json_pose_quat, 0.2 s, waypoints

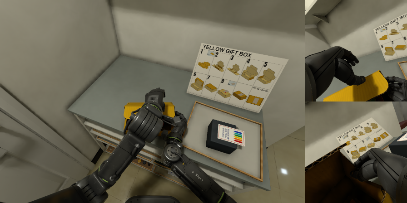R 494 -99 874, 92 32 -24, 36 -92 15, 1, tips 13 31 104, 17 45 105, 4 44 105, -11 40 102, -23 41 91. L 463 -39 1001, 42 -28 -86, -90 -4 -43, 39, tips 12 -14 105, 18 -65 105, 3 -66 106, -10 -66 103, -23 -67 92. Base. Camera 128 -1 1420, 63 0 -78, 0 -100 0
{"right": {"position": [0.494, -0.099, 0.874], "rotation": [0.056, -0.764, -0.188, -0.614], "gripper": 0.001, "thumb": [0.013, 0.031, 0.104], "index": [0.017, 0.045, 0.105], "middle": [0.004, 0.044, 0.105], "ring": [-0.011, 0.040, 0.102], "little": [-0.023, 0.041, 0.091]}, "left": {"position": [0.463, -0.039, 1.001], "rotation": [0.055, -0.675, 0.690, -0.255], "gripper": 0.039, "thumb": [0.012, -0.014, 0.105], "index": [0.018, -0.065, 0.105], "middle": [0.003, -0.066, 0.106], "ring": [-0.010, -0.066, 0.103], "little": [-0.023, -0.067, 0.092]}, "base": [0.000, 0.000, 0.000]}

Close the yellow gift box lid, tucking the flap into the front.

{"right": {"position": [0.494, -0.100, 0.873], "rotation": [0.055, -0.764, -0.189, -0.615], "gripper": 0.000, "thumb": [0.011, 0.036, 0.102], "index": [0.017, 0.042, 0.104], "ring": [-0.011, 0.039, 0.102]}, "left": {"position": [0.470, -0.050, 0.968], "rotation": [0.061, -0.672, 0.696, -0.246], "middle": [0.003, -0.065, 0.106]}}
